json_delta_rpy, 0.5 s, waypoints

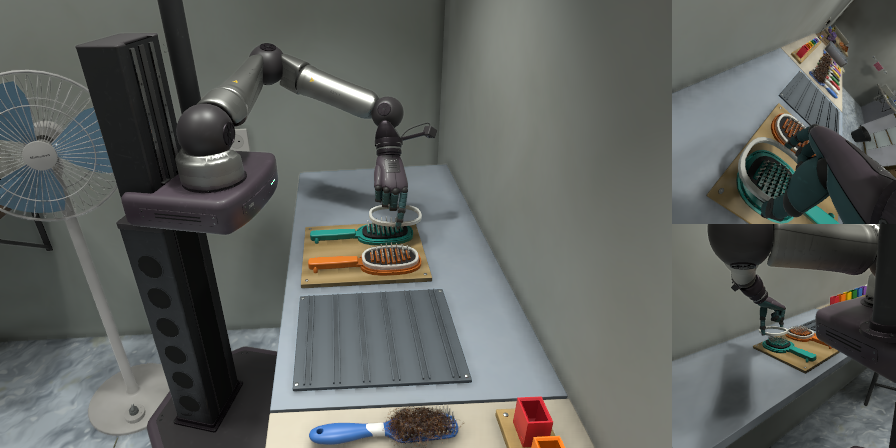R 427 173 69, -8 4 -100, 33 -94 -7, 55, tips 15 -1 125, 15 93 126, 6 45 63, -10 42 56, -22 42 51. Base. Camera 604 -876 647, -26 83 -49, 96 27 -6

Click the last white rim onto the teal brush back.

{"arm": {"position": {"x": -19.3, "y": -7.2, "z": -25.2}, "rotation": {"roll": 0.0, "pitch": 0.6, "yaw": -3.1}, "grip": 0.42, "thumb": {"thumb_x": -0.2, "thumb_y": 11.2, "thumb_z": 1.0}, "index": {"index_x": 0.5, "index_y": -11.9, "index_z": 0.9}, "middle": {"middle_x": 0.0, "middle_y": -0.5, "middle_z": 0.2}, "ring": {"ring_x": 0.4, "ring_y": -0.4, "ring_z": 0.4}, "little": {"little_x": 0.5, "little_y": 0.0, "little_z": -0.2}}, "base": {"forward": 0.0, "left": 0.1, "turn_left": 0.0}}
